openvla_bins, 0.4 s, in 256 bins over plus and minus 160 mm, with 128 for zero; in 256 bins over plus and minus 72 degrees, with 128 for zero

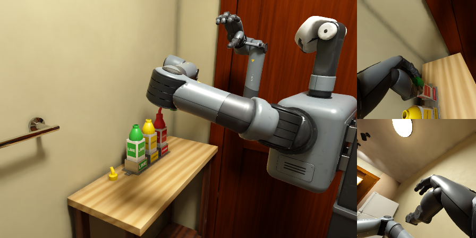R 178 -303 877, -49 51 -70, -23 -85 -47, 68, tips 17 4 124, 27 89 125, 6 89 125, -16 89 121. L -19 -58 1121, -9 94 33, 1 34 -94, 23, tips 16 -28 123, 25 -67 125, 6 -68 124, -14 -62 121. Base. Camera 521, 4 -96 -28

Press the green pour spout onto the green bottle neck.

128 128 128 128 128 128 183 128 128 128 128 128 128 128 128 128 128 128 128 69 139 82 131 116 125 23 128 128 128 128 128 128 128 128 128 128 128 128 128 128 128
